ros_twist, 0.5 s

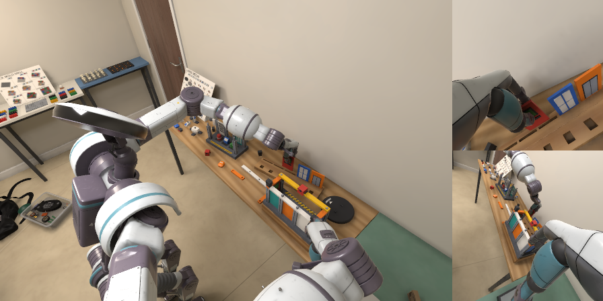R 430 -569 343, 0 0 -100, 71 70 0, 119, tips 21 -14 152, 30 130 154, 6 130 154. L 843 -135 129, 4 2 -100, -99 -12 -5, 1, tips 22 -45 153, 30 -67 154, 6 -67 155. Camera 105 -689 1065, 39 62 -68, 78 -61 -11

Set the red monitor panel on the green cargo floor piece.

right_twist: {linear: {x: 0.000, y: 0.000, z: 0.000}, angular: {x: 0.00, y: 0.00, z: 0.00}}
right_gripper: {position: 0.119}
right_thumb: {thumb_x: 0.000, thumb_y: 0.000, thumb_z: 0.000}
right_index: {index_x: 0.000, index_y: 0.000, index_z: 0.000}
right_middle: {middle_x: 0.000, middle_y: 0.000, middle_z: 0.000}
left_twist: {linear: {x: -0.039, y: 0.144, z: 0.064}, angular: {x: 0.00, y: 0.01, z: -0.69}}
left_gripper: {position: 0.000}
left_thumb: {thumb_x: 0.000, thumb_y: 0.000, thumb_z: 0.000}
left_index: {index_x: 0.000, index_y: 0.000, index_z: 0.000}
left_middle: {middle_x: 0.000, middle_y: 0.000, middle_z: 0.000}
